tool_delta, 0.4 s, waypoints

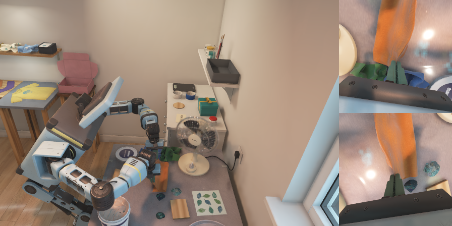R -34 1067 1001, 14 98 15, 99 -14 -3, 2. L -24 1066 1197, 13 98 -16, -99 14 4, 2. Base. Camera 1129, 3 52 86, 100 -6 0

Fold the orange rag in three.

R507507445483503497501 L508492446518503502501 B500500500
